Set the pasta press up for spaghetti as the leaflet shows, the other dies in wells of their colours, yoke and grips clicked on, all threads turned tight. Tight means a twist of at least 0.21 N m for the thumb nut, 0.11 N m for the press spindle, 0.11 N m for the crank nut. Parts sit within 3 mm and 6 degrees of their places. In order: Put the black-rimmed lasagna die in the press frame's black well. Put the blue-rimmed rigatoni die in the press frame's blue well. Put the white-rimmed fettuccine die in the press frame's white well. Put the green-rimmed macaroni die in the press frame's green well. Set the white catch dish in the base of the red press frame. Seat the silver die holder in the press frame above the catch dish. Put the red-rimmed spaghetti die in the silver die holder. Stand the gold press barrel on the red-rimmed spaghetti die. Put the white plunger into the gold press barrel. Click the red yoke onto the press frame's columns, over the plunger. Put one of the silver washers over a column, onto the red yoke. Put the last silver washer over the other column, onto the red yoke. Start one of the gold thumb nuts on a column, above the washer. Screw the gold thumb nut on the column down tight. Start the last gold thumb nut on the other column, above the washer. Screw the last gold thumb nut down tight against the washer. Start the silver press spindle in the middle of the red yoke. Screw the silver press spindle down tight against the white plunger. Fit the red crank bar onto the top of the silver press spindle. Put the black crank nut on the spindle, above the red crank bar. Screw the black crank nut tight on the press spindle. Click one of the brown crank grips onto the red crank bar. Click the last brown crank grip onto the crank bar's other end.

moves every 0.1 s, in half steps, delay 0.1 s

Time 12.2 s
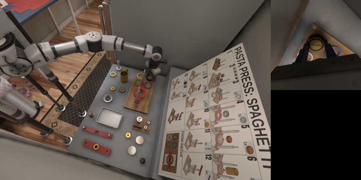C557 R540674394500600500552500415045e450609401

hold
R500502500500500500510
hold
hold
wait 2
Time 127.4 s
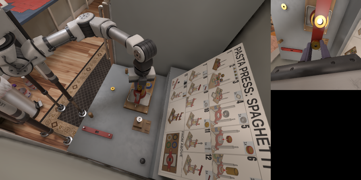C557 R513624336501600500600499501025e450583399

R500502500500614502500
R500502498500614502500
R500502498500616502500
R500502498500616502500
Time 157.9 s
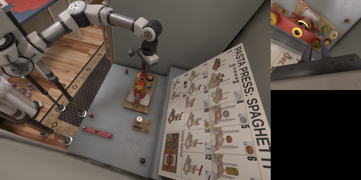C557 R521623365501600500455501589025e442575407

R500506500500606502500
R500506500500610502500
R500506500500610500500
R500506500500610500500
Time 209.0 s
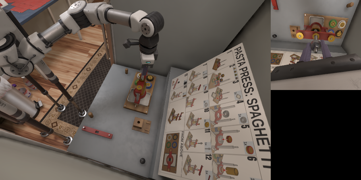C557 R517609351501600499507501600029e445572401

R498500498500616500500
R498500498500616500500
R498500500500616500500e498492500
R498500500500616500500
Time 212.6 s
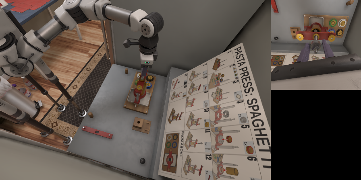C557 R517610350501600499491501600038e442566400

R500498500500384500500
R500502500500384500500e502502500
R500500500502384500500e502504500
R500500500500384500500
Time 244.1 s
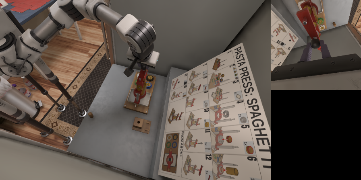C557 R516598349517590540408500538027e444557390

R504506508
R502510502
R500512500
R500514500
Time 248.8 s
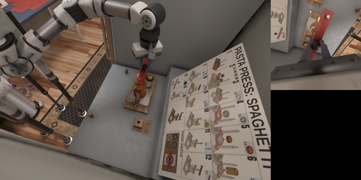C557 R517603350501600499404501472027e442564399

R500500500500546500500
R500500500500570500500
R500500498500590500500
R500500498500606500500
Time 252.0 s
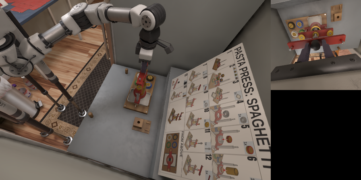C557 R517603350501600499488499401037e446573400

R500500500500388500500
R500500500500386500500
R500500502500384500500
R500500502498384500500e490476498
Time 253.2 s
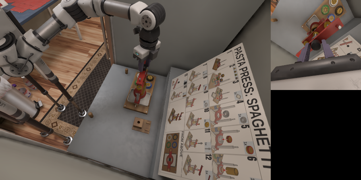C557 R517603350501600499564500577037e442563398

R500500500500384500500
R500500500500386500500e502502500
R500500500500386500500
R500500500500384500500e502506502
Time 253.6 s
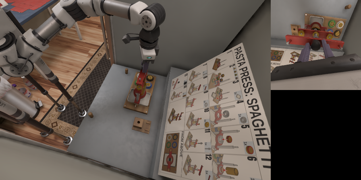C557 R517603350501600499483501599037e442563399

R500498500500384500500
R500500500498384500500e498496500
R500500500500384500500e502506502
R500500500500386500500
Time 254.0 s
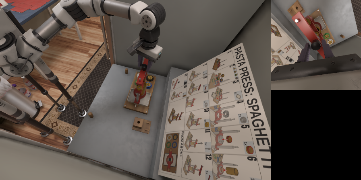C557 R517603350501600499413501550037e442562398

R500500500500388500500
R500500502500396500500
R500500500500410500479
R500500500498434500500
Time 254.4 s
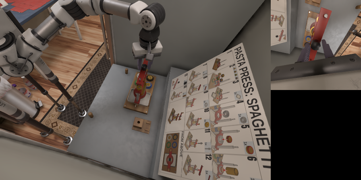C557 R517603351501600499405501470037e441560398

R500498500500456500500
R500500500500478500500
R500500500500492500500
hold
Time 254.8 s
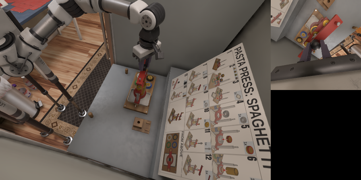C557 R517603350501600499422500438027e440558397

hold
hold
hold
R502500500500522500500
R502500500500546500500
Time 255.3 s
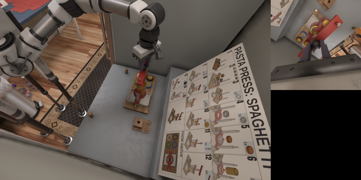C557 R517603350501600499421500439027e440558397

R500500500500570500500
R500500498500590500500
R500502498500604500500e514530506
R500502498500612500500
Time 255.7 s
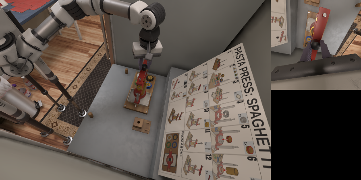C557 R517603351501600499400501492027e441561398

R500502498500614500500
R500502498500614500500
R498502498500616500500
R498502498500616500500
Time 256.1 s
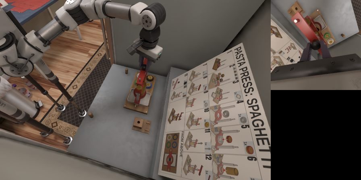C557 R517603351501600499429501570027e443566399

R498502498500616500500
R498502498500614500500
R498502498500614500500
R498502498500616500500
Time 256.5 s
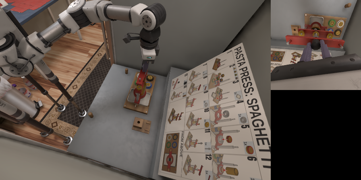C557 R517603351501600499507501600027e445570399

R498502500500616500500
R498502500500614500500
R498502500500614500500e498498502
R498502500500616500500
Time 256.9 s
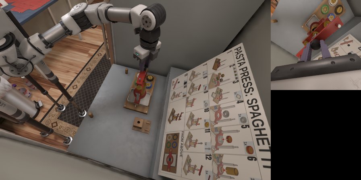C557 R517603350501600499581500559027e446573400

R498502500500616500500
R500502500500614500500e500508502
R500502500500614500500e494492502
R500502500500616500500
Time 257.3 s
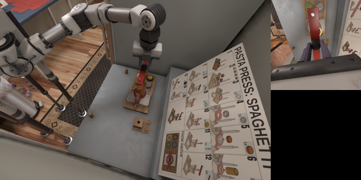C557 R517603350501600499597499477027e446574400

R500502500500616500500
R500502500500614500500e498500502
R502502500498614500500e494490502
R502502500498614500500
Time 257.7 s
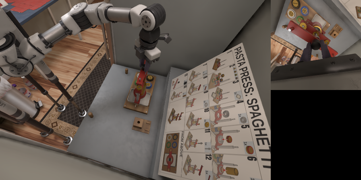C557 R517603350501600499545499411027e446573400

R502502500500604498500
R502502498500588498510
R502502498498566500509
R502502498498542500500
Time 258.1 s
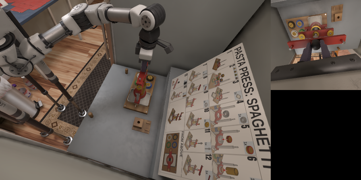C557 R517603351501600499475500403027e446574400

R502502498500502500500
R502502498500464500500
R500500500498432498500
R500498502498408498500
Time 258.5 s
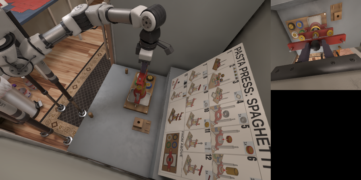C557 R517603350501600499482499402036e447574399

R500500500500394500500
R500500500500388502500
R500500500500386500500
R500498500498384500500
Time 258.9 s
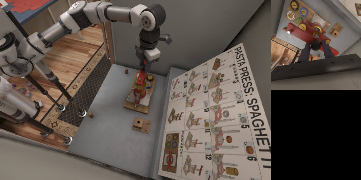C557 R517603350501600499559499419036e445572400

R500498500498384500500
R500500500500384500500
R500500502500386500500
R500500502500386500500e488474496
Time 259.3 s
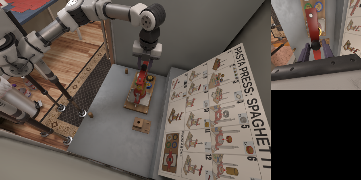C557 R517603350501600499600499493036e444568400

R500500502500384500500
R500498500500384500500
R500500500498384500500e500496500
R500500500498384500500
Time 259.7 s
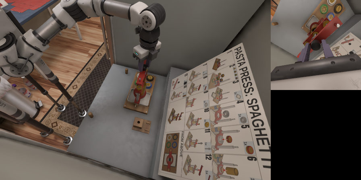C557 R517603351501600499570500572036e442563398

R500500500500384500500e500500500
R500500498500386500500e504506500
R500500498500386500500
R500502502500384500500e502504502
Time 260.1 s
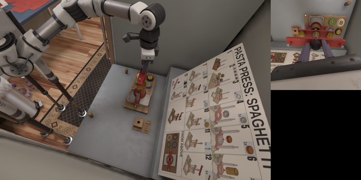C557 R517603350501600499491501600036e442563399

R500500500500384500500
R500500500500384500500e500502500
R500498500500384500500e502504500
R500500500498386500500
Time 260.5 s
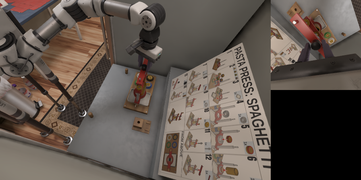C557 R517603350501600499418501557036e442563398

R500500500500386500500e500502500
R498500500500386500500
R500502500500396500500
R500500502500410500480
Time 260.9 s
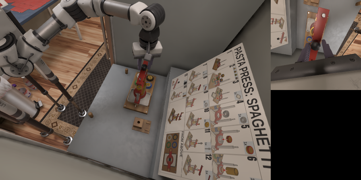C557 R517603350501600499403501475036e442563399

R500498500498434500500
R500500500498456500500
R500500500500478500500
hold
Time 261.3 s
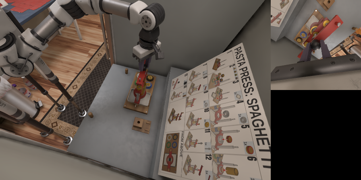C557 R517603350501600499423500436027e440560398

hold
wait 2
R500500500500520500500
R500500500500544500500
R500500500500570500500e510520506
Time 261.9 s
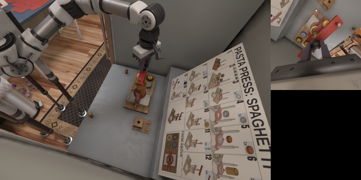C557 R517603350501600499420500440027e440560398

R500500500502590500500
R500500500502604500500
R500500498500612500500
R500500498500616500500
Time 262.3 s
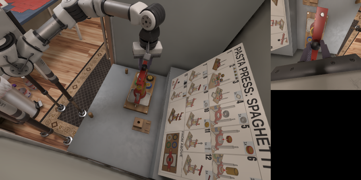C557 R517603351501600499400501499027e442564399

R500500498500616500500
R500502498500616500500
R498502498500616500500
R498502498500616498500
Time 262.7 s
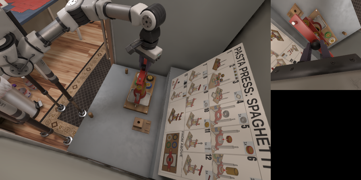C557 R517603351501600499435501576027e444568399

R498502498500616500500
R498502498500616500500
R498502498500616500500
R498502498500616500500
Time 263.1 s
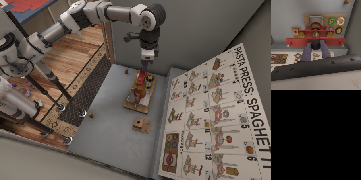C557 R517603351501600499517501599027e445572400

R498502500500614500500e498500502
R498502500500614500500
R498502500500616500500
R500502500500616500500e496496502
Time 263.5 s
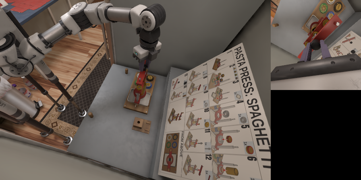C557 R517603350501600499586500551027e446573400

R500502500500616500500
R500502500500616498500
R500502500500616498500
R500502500500616500500e494492502
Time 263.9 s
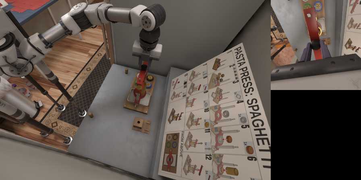C557 R517603350501600499594499467027e446574400

R500502500500616500500
R500502500500614498500
R502502500500612500500
R502502500498604500500
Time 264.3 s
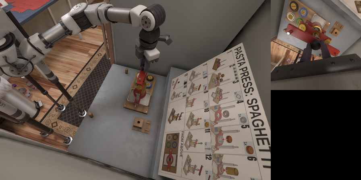C557 R517603351501600499536499407027e446574400

R502502498498590500510
R502502498500566500509
R502502498498542500500
R502502498498502500500
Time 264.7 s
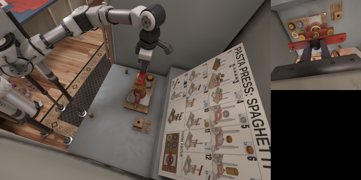C557 R517603351501600500471500404027e447576400

R500502498500464500500
R500500500500432500500
R500498502500408500500
R500498502500394500500
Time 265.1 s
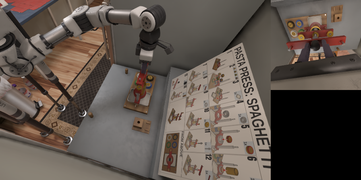C557 R517604350501600499491499400037e447576400

R500500500500388500500e490478502
R500500500500386500500
R500498500500384500500
R500500500498384500500
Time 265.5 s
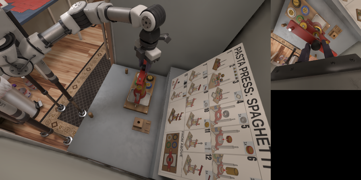C557 R517604351501600499567499426036e445572400

R500500500500386500500
R500500500500386500500
R500500500500384500500
R500498502500384500500
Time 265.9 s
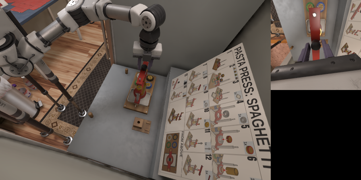C557 R517604350501600499600499503036e444568399

R500500502500384500500
R500500500500384500500
R500500500500384500500e494492500
R500498500500386500500
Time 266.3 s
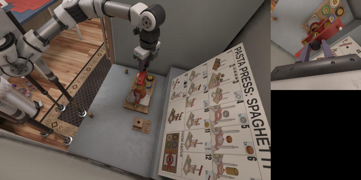C557 R517604350501600499562500579036e442564399

R500500500500386500500e498496500
R500500500500384500500e502506502
R500500500500384500500
R500500500500384500500e498502502
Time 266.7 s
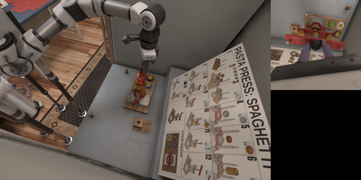C557 R517603350501600499480501598036e442563399

R500500500500384500500e500504502
R500502500500384500500
R500500500500386500500e500502502
R500498500500386500500
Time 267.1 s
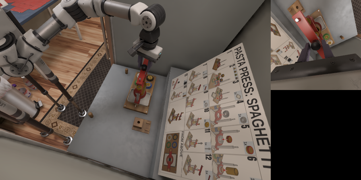C557 R517604351501600499412501547036e442562398

R500500500500386500500
R500500500500396500500
R500500500500410500480
R500500500498434500500
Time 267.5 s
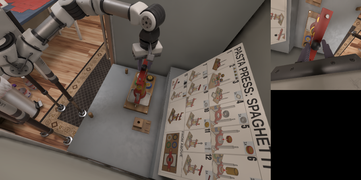C557 R517604350501600499406501467036e441560398

R500498500500456500500
R500500502500478500500
R500500500
hold
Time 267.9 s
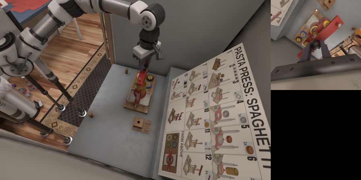C557 R517603350501600499424500435027e440558397

R500500500500500500500
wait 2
R500500500500520500500
R500500500500546500500
R500502500500570500500
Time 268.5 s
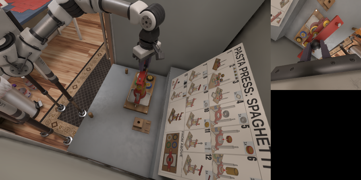C557 R517603350501600499420500440027e440558397

R500502500500590500500e510528508
R500502500500604500500
R500502500500612500500
R500502500500616500500
